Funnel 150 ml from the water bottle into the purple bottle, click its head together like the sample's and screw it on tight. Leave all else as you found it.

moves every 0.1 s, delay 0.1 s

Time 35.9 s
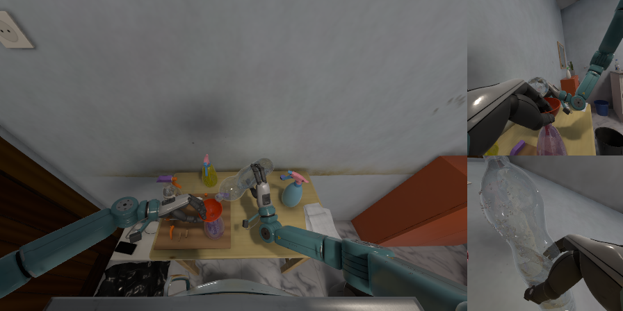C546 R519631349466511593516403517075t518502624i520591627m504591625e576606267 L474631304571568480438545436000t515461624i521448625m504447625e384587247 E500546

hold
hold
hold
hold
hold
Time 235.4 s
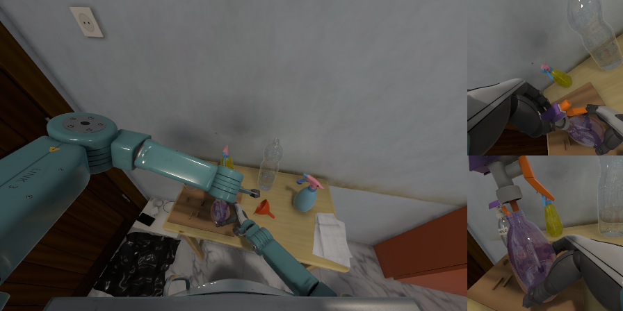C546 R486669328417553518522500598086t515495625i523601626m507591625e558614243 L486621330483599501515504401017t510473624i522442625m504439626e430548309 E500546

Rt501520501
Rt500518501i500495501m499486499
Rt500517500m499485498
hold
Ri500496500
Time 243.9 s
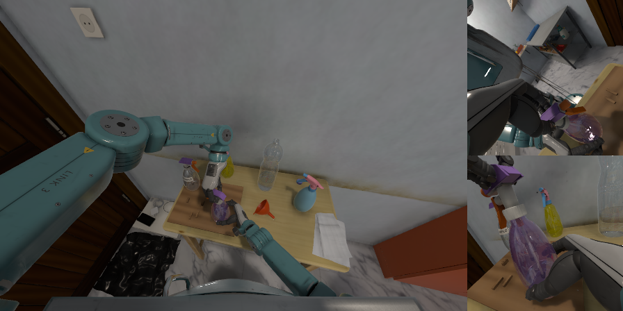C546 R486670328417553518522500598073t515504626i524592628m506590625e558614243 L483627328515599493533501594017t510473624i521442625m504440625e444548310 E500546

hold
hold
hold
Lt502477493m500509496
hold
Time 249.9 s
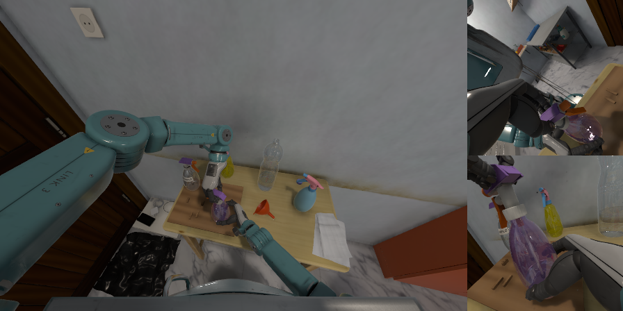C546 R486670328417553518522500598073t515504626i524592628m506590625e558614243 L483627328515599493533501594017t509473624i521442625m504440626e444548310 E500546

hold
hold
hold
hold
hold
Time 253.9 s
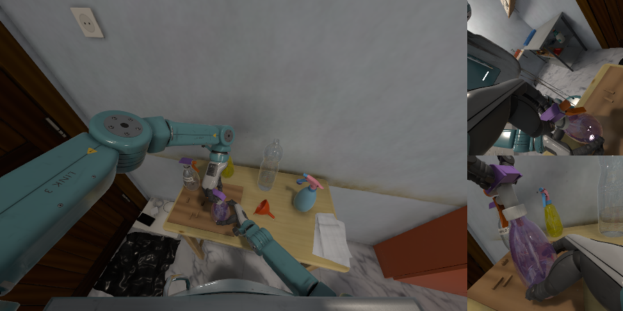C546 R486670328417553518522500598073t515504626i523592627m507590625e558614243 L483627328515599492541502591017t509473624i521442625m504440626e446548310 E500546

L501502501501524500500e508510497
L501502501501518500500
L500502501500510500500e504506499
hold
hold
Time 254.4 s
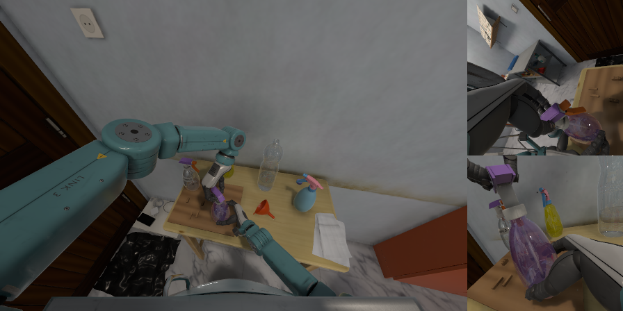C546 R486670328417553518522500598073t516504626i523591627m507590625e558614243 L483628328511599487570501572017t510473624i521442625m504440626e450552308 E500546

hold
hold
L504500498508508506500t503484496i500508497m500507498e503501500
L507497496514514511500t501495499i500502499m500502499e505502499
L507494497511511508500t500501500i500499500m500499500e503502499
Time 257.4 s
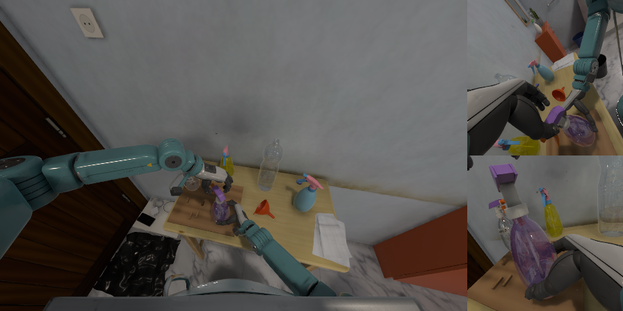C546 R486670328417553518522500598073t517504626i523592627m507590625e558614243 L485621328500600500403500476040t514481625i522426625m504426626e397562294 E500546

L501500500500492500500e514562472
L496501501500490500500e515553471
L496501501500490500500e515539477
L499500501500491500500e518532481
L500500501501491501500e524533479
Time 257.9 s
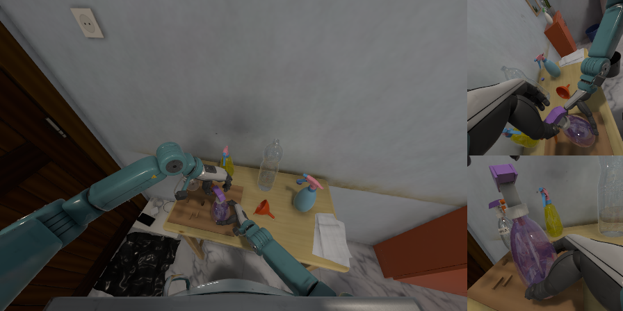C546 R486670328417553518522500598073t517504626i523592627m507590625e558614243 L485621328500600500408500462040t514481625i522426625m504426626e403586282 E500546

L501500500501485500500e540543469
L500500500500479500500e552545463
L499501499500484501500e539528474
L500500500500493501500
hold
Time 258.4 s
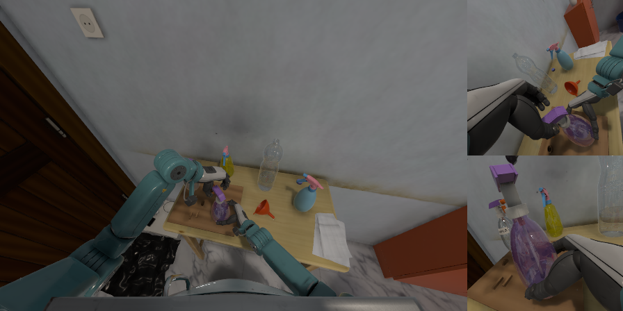C546 R486670328417553518522500598073t517504626i523592627m507590625e558614243 L484621328500600500421500439040t514481625i522426625m504426626e421605267 E500546

hold
hold
hold
L500507500t501496499i499502500m500504499e506505494
L500513500t501494499i499504500m500506499e511508488
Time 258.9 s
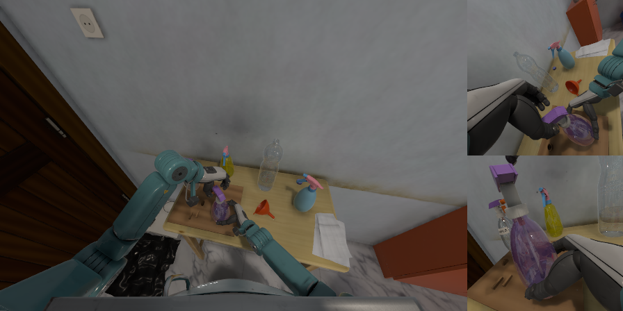C546 R486670328417553518522500598073t517504626i523592627m507590625e558614243 L484621328500600500421500438040t514481625i522426625m504426626e422605267 E500546

L500516499t500495500i500504500e508507488
L500513500t500497500i500504500m500505500
L500509500t500497500i500504500m500499500
Lt500496500i500504500
L500501500i500504500
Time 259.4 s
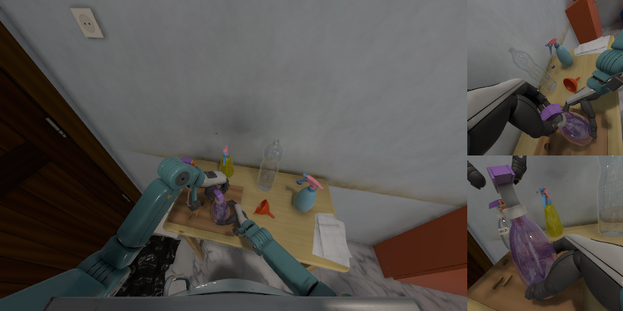C546 R486670328417553518522500598073t516504626i523592627m507590625e558614243 L484628328500600500421500438028t515475624i521432625m504432625e425607263 E500546

R500500500500500501500 L500500500500502500500t500497500i500499500
L500500500500510500500t500496500
L500500500500520500500
L500500501500533500500t500497500
L500500500500543500500t500497500
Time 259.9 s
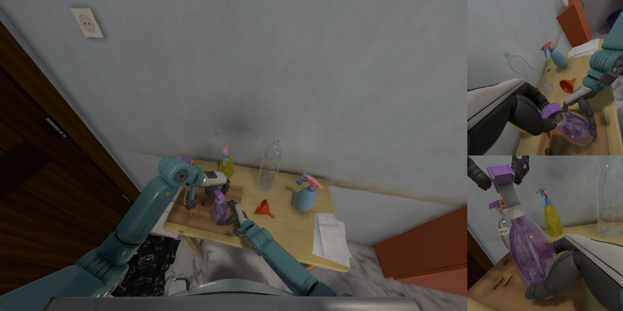C546 R486670328417553518522500598073t516504626i523592627m507590625e558614243 L484628328500600500413500450024t515469624i521431625m504430625e423606265 E500546

L500500500500547500500t500501500e493477536
L500500500499548500500t500494498i500506499m500502500
L499500500499548500500t501487496i500511498m500504499
L500500500500548499500t501482494i500513497m500506499
L501500500500548499500e519471533
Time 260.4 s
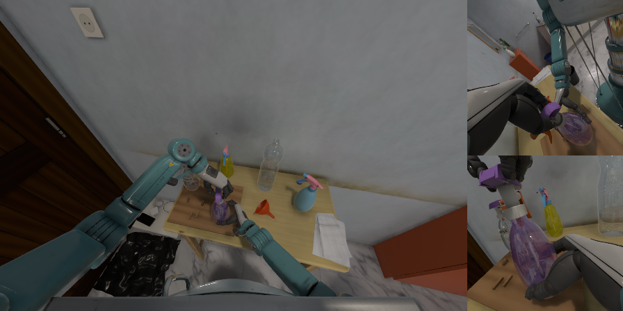C546 R486670328417553518522500598073t516504626i523592627m507590625e558614243 L484628328499600500405499530021t515468624i521432625m504431625e422594283 E500546

L501500499500549500500t502483494i499514496m500504499e518463535
L500500500500548501500e519459535
L500500500500548500500t503484495i499514496e524459530
Rt501518500 L500500500500548500500e529462524
L500500500500548500500e532465518
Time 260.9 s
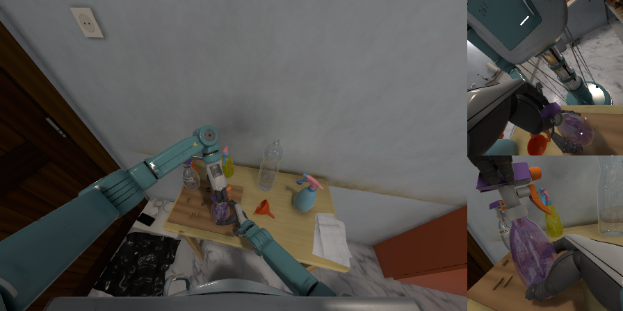C546 R486670328417553519522500598073t515504626i523592627m507590625e558614243 L485628328500600500462500592018t514466624i521433625m504434624e433576300 E500546

L500500500500548500500e531468513
L500500500500548500500e529472509
L499500500500548500500
L499500499500547500500
L500500499500539500500
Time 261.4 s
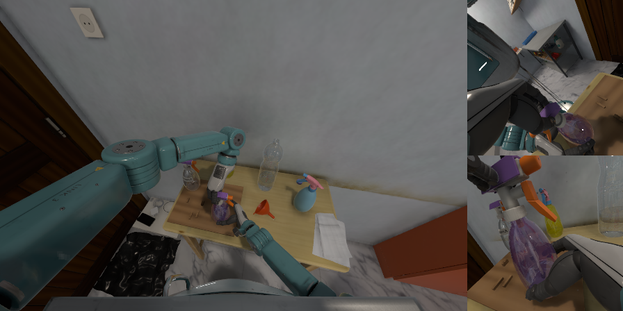C546 R486670328417553519522500598073t515504626i523592627m507590625e558614243 L484628328500600500546500589018t515467624i521433625m504434624e448561306 E500546

L500500499500528500500
L500500499500515501500
hold
L500500500
hold
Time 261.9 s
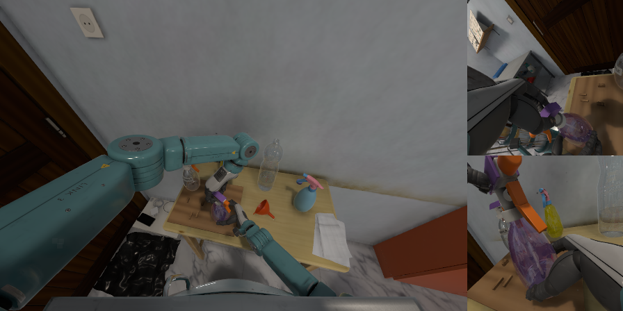C546 R486670328417553519522500598073t515504626i523591627m507590625e558614243 L484628328499600500579500561018t515467624i521433625m504435624e450559307 E500546

hold
hold
L500499499t502490497i500508498m500501499
L500497500t500499500i500501500m500501500
L500493500t500501500i500499500m500499500
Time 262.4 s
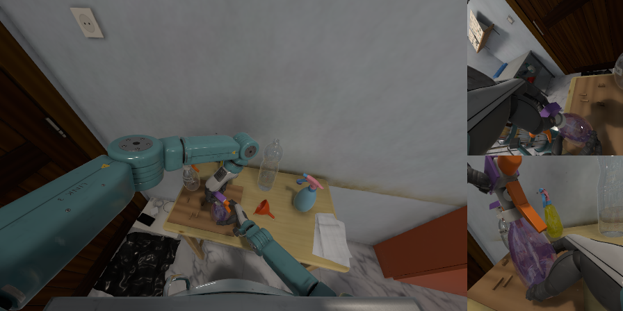C546 R486670328417553519522500598073t515504626i523591627m507590625e558614243 L484628328500600500579500562018t515467624i521433625m504434624e450559307 E500546

L500489500t500501500i500498500m500498500
L500487500500498500500t500501499i500498500m500497500
L500488500500493500500t500501499i500497500m500497500
L499491500500485500500t500510500i500493500m500492501
L499495500500476500500i500495500m500494501
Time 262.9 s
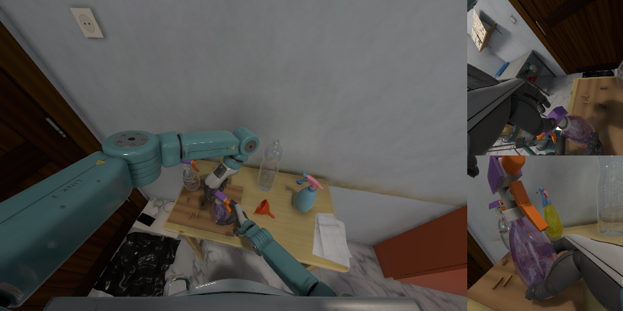C546 R486670328417553518522500598073t515504626i523592627m507590625e558614243 L484623328499600500576500565024t515470624i521430626m504432624e449557308 E500546

L500498500500463499500t500508501i500498500
L501500500500453499500t500504500
L500501500500448500500t500502500
L499500500500447500500
L499500500500447500500
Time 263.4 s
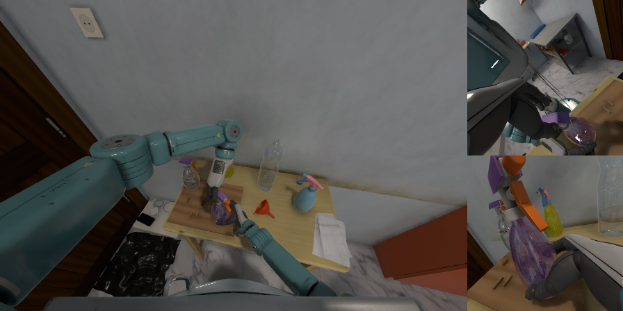C546 R486670328417553518522500598073t516504626i523592627m507590625e558614243 L484622328500600501517499599039t515480624i521426626m504426625e441559307 E500546

L500500500500447500500
L500500500500447499500e450505490
L500500500500447499500
L499500500500447499500
L500500500500447500500
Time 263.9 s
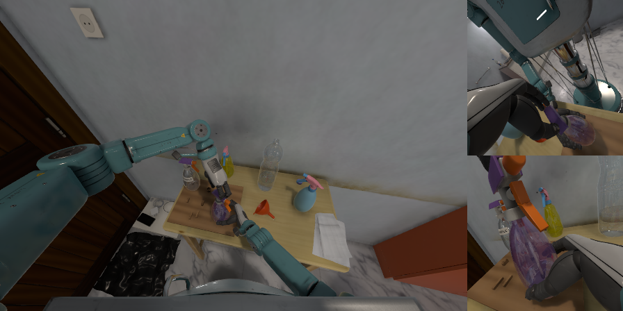C546 R486670328417553518522500598073t516504626i523592627m507590625e558614243 L484622328499600500429499570040t515480624i521426626m504426625e417563303 E500546

L500500499500449500500
L500500499500452499500
L501500499500464498500e479501486
L501499499500478499500
L501500500500487500500e495508493
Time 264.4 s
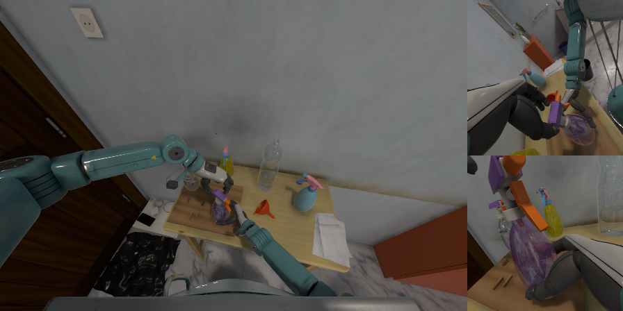C546 R486670328417553518522500598073t516504626i523592627m507590625e558614243 L484622328500600500400500493040t515480624i521426626m504426625e399562295 E500546

L500501500500489500500
L500501500500490500500e497512493
L504499498500491500500e504532486
L502500499500490500500e512555474
L499500500500489500500e517557470
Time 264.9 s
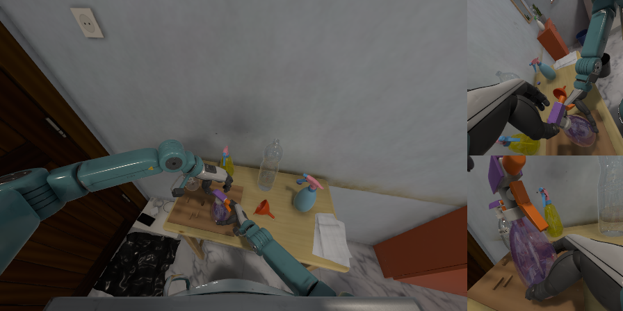C546 R486670328417553518522500598073t516504626i523592627m507590625e558614243 L485622328500600500404500472040t515480624i521426626m504426625e398570290 E500546

L497501501500489500500e521548472
L499500501501489500500e525542474
L500500501501484501500e539547468
L500500501500479501500e554549461
L499501500500482500500e543533470
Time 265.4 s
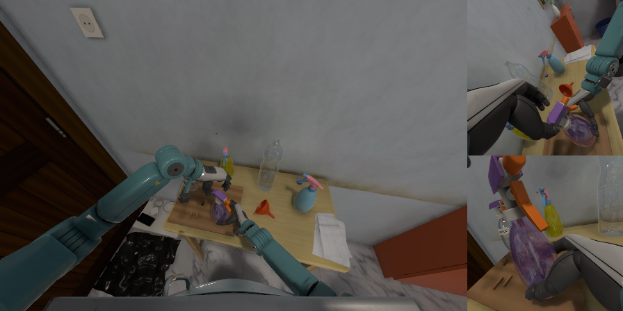C546 R486670328417553518522500598073t516504626i523592627m507590625e558614243 L485622328500600501412500452040t515481624i521426626m504426625e411596275 E500546

hold
hold
hold
hold
hold
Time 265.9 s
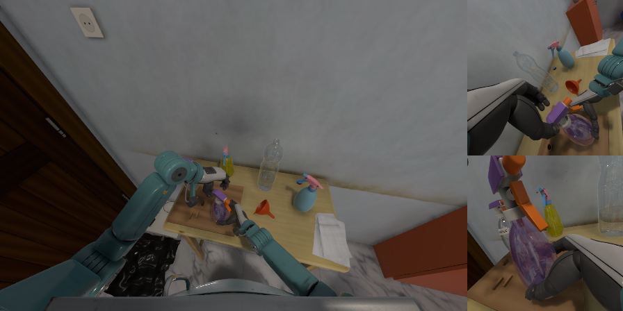C546 R486670328417553518522500598073t516504626i523592627m507590625e558614243 L484622328500600500421500438040t515481624i521426626m504426625e421605267 E500546

hold
hold
L500506500t500496500i500505500m500504500e508505493
L500513500t500495500i500506500m500505500e513508488
L500516499i500506500m500505500e509507488
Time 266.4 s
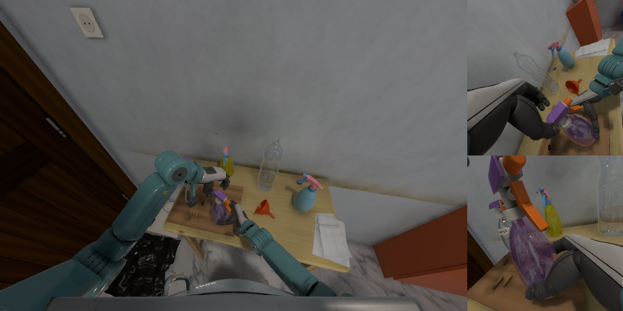C546 R486670328417553518522500598073t516504626i523592627m507590625e558614243 L484623328500600501421500439038t515480624i521427626m504427625e422605266 E500546

L500513499t500496500i500506500m500505500
L500509500t500496500i500506500m500505500
Lt500496500i500501500m500505500
Lt500496500m500505500
L500500499499501500500t500496500m500505500
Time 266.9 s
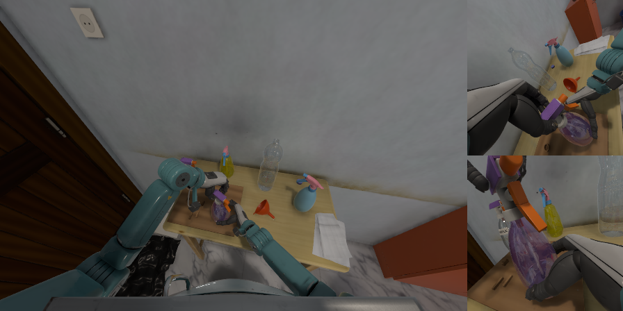C546 R486670328417553518522500598073t515504626i523592627m507590625e558614243 L485628328500600501421500439023t515473624i521434626m504435625e425608262 E500546

L499500500499509500500t500496500m500502500
L499500500500520500500t500499500i500503500
L499501500500533500500t500493498i500508498m500503498
L500501500500543500500t500486495i499513496m500505497
L500501501500547500500t501481493i499514495m500506497e494476537
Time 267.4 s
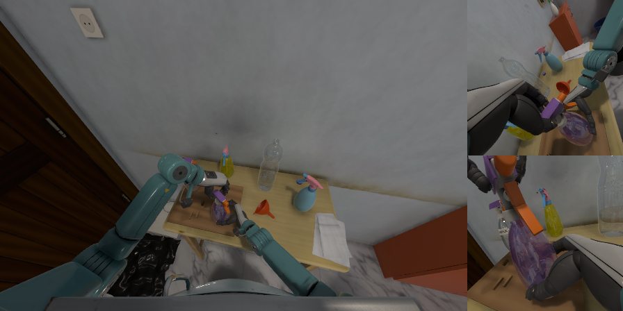C546 R486670328417553518522500598073t515504626i523592627m507590625e558614243 L484628328500600500407500462020t516471625i521434626m504438625e422605268 E500546

L500500500500548500500
L500500500500548500500t501482494i500513496m500506498
L500500500500549500500
L501500500500549500500e520471535
L501500500500548500500e518464536
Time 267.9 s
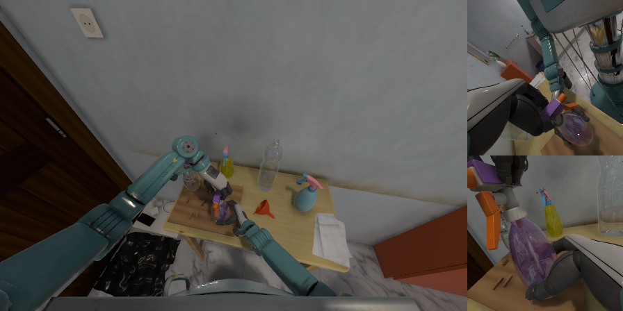C546 R486670328417553518522500598073t515504626i523592627m507590625e558614243 L484629328500600500411500546018t515470624i521435625m504438625e424592286 E500546

L500500500500548500500e519459534
L499500500500548500500e524459530
L500500500500548500500e529461524
L500500500500548500500e532465519
L500500500500548500500e532471512
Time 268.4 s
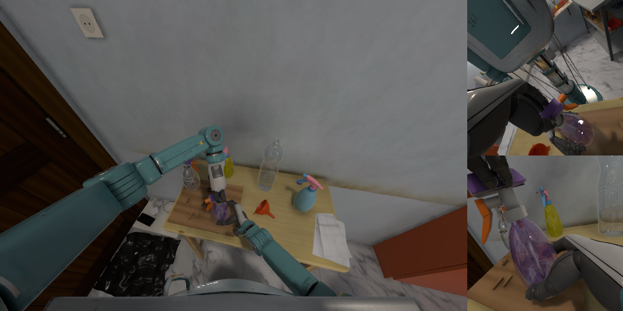C546 R486670328417553518522500598073t515504626i523592627m507590625e558614243 L485629328500600500478500598018t515470624i521436625m504438625e436572302 E500546

L500500500500548500500
L500500499500548500500
L500500499500547501500
L500500500500539501500
L500500500500528500500
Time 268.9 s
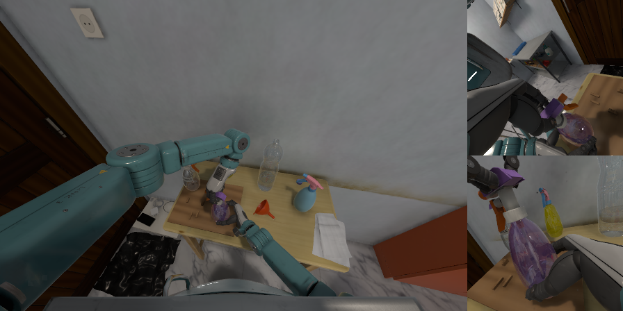C546 R486670328417553518522500598073t515504626i523592627m507590625e558614243 L484629328500600500560500580018t515470624i521436625m504438625e449563306 E500546

L500500500500515500500
hold
hold
hold
hold
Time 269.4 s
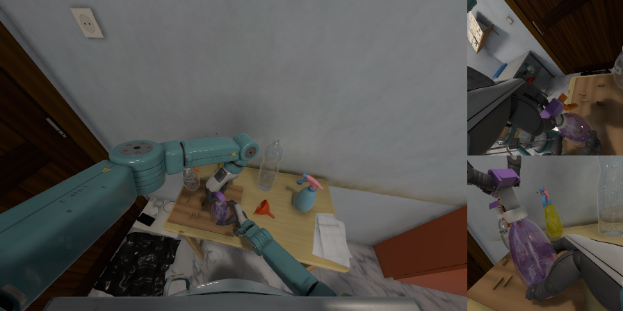C546 R486670328417553518522500598073t515504626i523592627m507590625e558614243 L484629328500600500579500561018t515470624i521436625m504438625e450562306 E500546

L500498499t500491497i500506498m500503499
L500496499t501500500i500500501m500501500
L500493500t500501500i500499500m500499500
L500490500t500501500i500498500m500498500
L500487500500497500500t499501500i500498500m500497500
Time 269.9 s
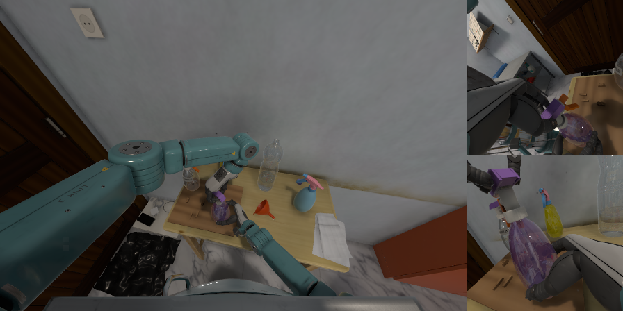C546 R486670328417553518522500598073t515504626i523592627m507590625e558614243 L484628328500600500579500561021t516472624i521434626m504438625e450561306 E500546

L499487500500493500500t499502500i500497500m500497500
L499491500500485500500t500508500i500492500m500490500e497491503
L500495500500476500500i500493500e497490503
L500498501500463500500t500506500m500493500e492496502
L500500500500453499500
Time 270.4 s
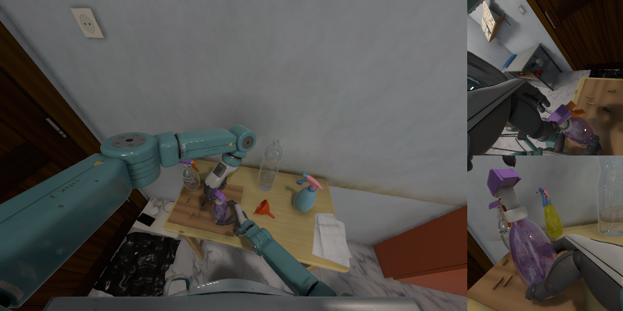C546 R486670328417553518522500598073t516504626i523592627m507590625e558614243 L484623328499600500564500577035t515478624i521427626m504429625e448557308 E500546

L500500500500448499500
L499500500500447500500
L500500500500447500500
L500500500500447500500
L500500500500447499500
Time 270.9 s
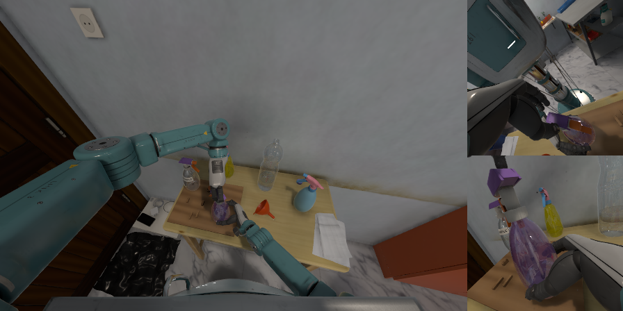C546 R486670328417553518522500598073t516504626i523592627m507590625e558614243 L484622328499600501479499598040t515481624i521426626m504426625e433560307 E500546

L499500500500447499500
L499500500500447499500
L500500500500447500500
L500500499500449500500
L500500499500452499500
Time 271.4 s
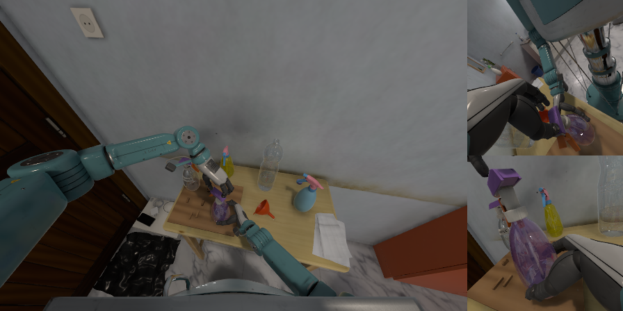C546 R486670328417553518522500598073t516504626i523592627m507590625e558614243 L484622328499600500408499538040t515481624i521426626m504426625e407563299 E500546

L501500499500463498500e479504485
L501500499500477499500e489510489
L501500500500486500500
L500500500500488500500e497510493
L503499499500489499500e501525487
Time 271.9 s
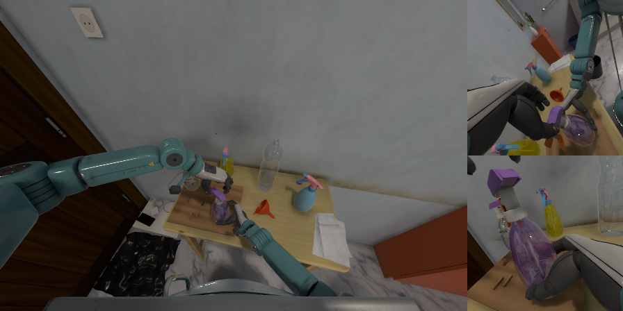C546 R486670328417553518522500598073t516504626i523592627m507590625e558614243 L485622328500600500402500482040t515481624i521426626m504426625e398564293 E500546

L502500499500489500500e509548477
L500501500500488500500e518560470
L498501501500487500500e523556468
L499500501501487501500e530549469
L500500500501482501500e544552463
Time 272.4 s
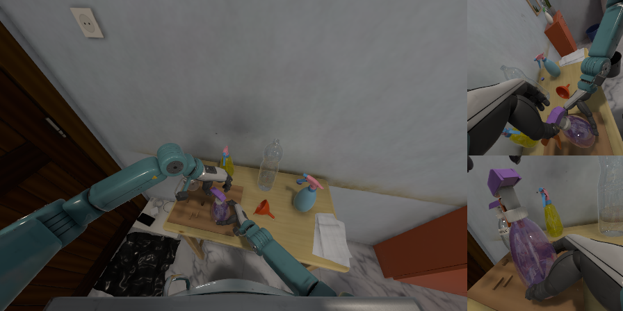C546 R486670328417553518522500598073t516504626i523592627m507590625e558614243 L485622328501600500408500461040t515481624i521426626m504426625e403587281 E500546

L500500500500478500500e554549460
L499501500500484500500e539530472
L499500500500494501500
hold
hold
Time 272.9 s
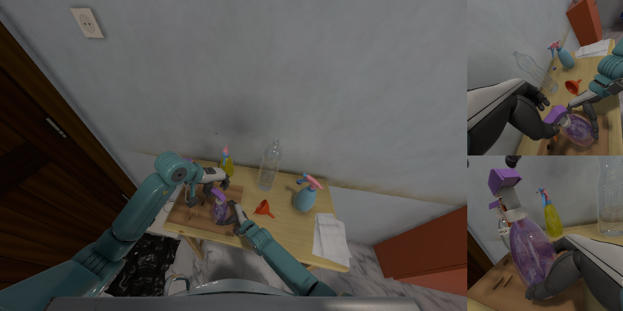C546 R486670328417553518522500598073t516504626i523592627m507590625e558614244 L484622328500600500421500438040t515481624i521426626m504426625e421605267 E500546

hold
hold
L501500500
L501500500
hold
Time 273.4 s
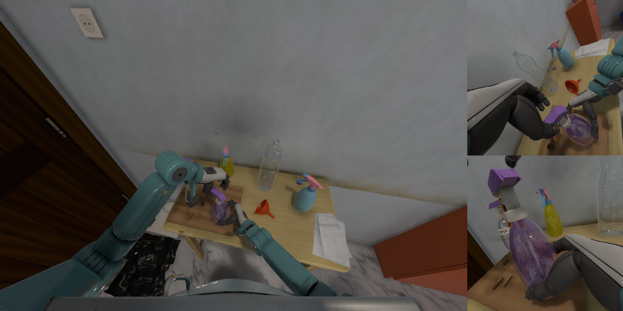C546 R486670328417553518522500598073t516504626i523592627m507590625e558614243 L484622328500600500421500438040t515481624i521426626m504426625e421605267 E500546

hold
hold
hold
L501501500t500499500i500502500
Rt501529498i500491501m499482498 L501506500t500495500i500506500m500505500e507505493
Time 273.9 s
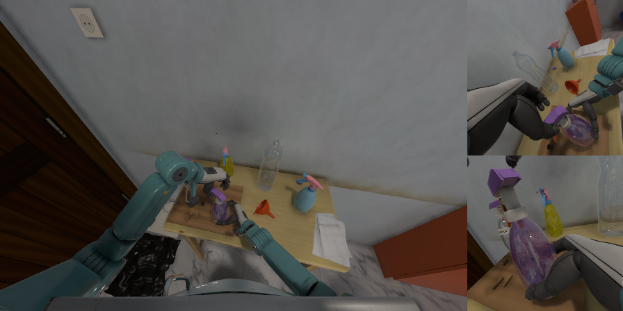C546 R486670328417553518522500598073t516504626i523592627m507590625e558614243 L484622328500600500421500439040t515481624i521426626m504426625e421605267 E500546

Rt501532497i500489501m499481497 L500513500e511508488
Rt501532497m499480497 L499515500t500496500i500506500m500505500e508507488
Rt501532496i500489500 L500513500t500496500i500506500m500505500
L499509500i500501499m500505500
Rt502532496m500480497 L500504500t500496500m500505500
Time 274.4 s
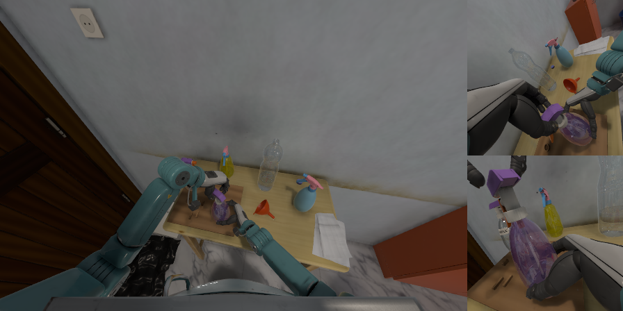C546 R486670328417553518522500598070t515506626i523590627m506590625e558614243 L485628328500600500421500439028t515475624i521433626m504432625e425607263 E500546

Ri499489500m500479496 Lt500496500i500499500m500505500
L500500500500501500500t500496500i500499500m500505500
L500500500500509500500t500496500m501500500
L499500500500518500500t500496499i500504499m500502499
Rt502533495i499488500m499479496 L499501500500530500500t501483494i499512497m500507497
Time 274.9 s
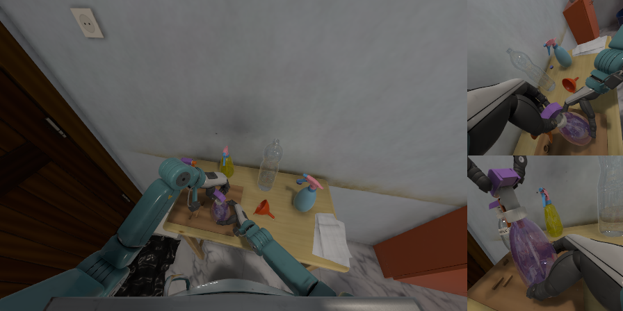C546 R486670328417553518522500598069t515506625i523590627m507589625e558614243 L485629328500600500418500443021t516471624i521432625m504437626e424607263 E500546

L500501500500539500500t502472488i499521493m500512495
L500500500500543500500t502469486i499522492m501512495e493479534
L500500500500544500500i499522492m501512494
Rt502534495i500488500m499478497 L500500500499544500500
L500500500499544500500m501513495
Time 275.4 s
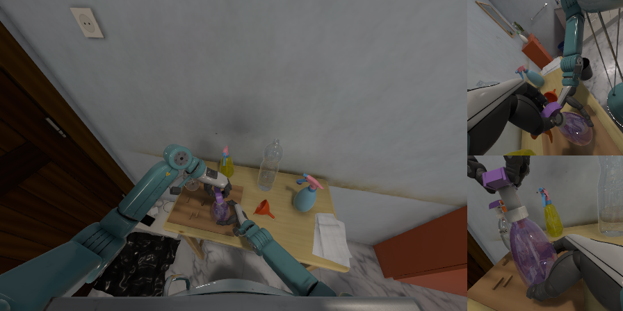C546 R486670328417553518522500598069t515506625i523589627m506589625e558614243 L485629328500600501400499506017t516468624i521434625m504438625e420598277 E500546

L500500500500545500500m501512495
L501500500500545500500e517471532
L501500499500545500500e516464533
L500500499500543500500t496470486i500523492m500509496e516462531
L499500500500536500500e516467524
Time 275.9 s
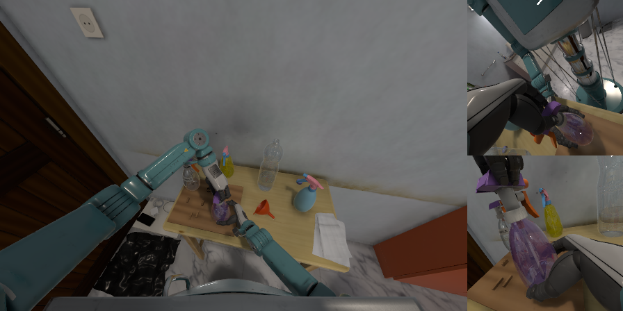C546 R486670328417553519522500598069t515505625i523588627m506589625e558614243 L485629328500600500435500576016t522468624i520433625m504441624e428584295 E500546

L499500500500526500500t490470487m500505498e514476516
L499500500500515500500t487470487m501503499
Lt484470486m501501499
hold
Lt482470486
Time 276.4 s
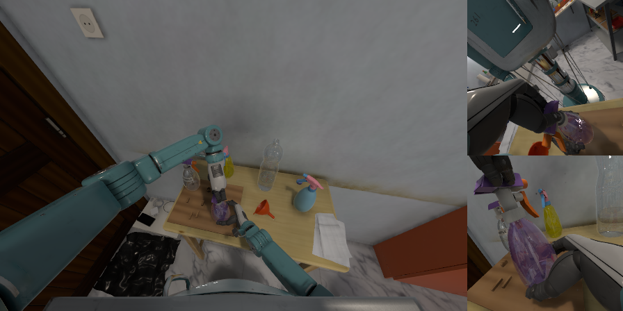C546 R486670328418553520523499597069t516505625i523588627m506588625e556614242 L485629328500600500467500595013t529467623i518432625m505445623e434574302 E500546

Lt481470486
Lt480470485i503524491
hold
hold
hold
